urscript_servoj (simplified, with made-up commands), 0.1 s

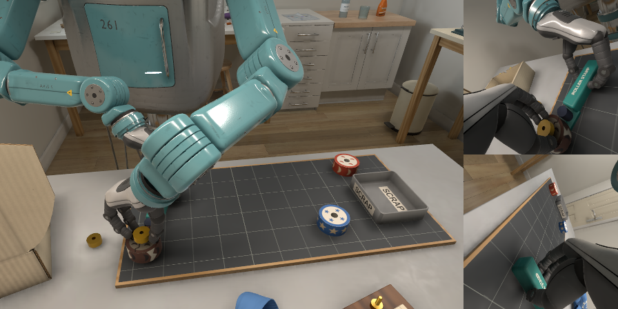R joints 58 6 -87 93 32 -50 -10, 404 142 32, 44 4 -90, -8 100 1, 21, tips 14 28 124, 21 63 125, 3 64 124. L joints 59 23 -46 60 84 -87 -81, 527 151 60, 0 0 -100, 24 97 0, 29, tips 15 -25 124, 24 -69 126, 6 -69 125. Torso joints 317. Base. Camera 837 342 451, -81 -11 -58, -14 99 1
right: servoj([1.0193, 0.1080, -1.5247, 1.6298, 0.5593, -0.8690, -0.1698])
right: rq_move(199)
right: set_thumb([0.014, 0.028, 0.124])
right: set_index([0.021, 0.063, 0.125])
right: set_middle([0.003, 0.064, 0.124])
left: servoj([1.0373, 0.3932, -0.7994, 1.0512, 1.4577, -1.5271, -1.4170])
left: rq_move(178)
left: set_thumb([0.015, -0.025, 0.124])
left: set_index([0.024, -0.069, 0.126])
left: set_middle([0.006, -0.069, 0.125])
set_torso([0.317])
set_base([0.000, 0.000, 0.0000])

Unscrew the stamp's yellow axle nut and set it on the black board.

right: servoj([1.0107, 0.1013, -1.5382, 1.5928, 0.5704, -0.8475, -0.1856])
right: rq_move(238)
right: set_thumb([0.021, 0.071, 0.101])
right: set_index([0.020, 0.035, 0.111])
right: set_middle([0.004, 0.051, 0.118])
left: servoj([1.1799, 0.2539, -0.8817, 0.7313, 1.4688, -1.7131, -1.8438])
left: rq_move(203)
left: set_thumb([0.015, -0.030, 0.124])
left: set_index([0.024, -0.063, 0.126])
left: set_middle([0.006, -0.064, 0.125])
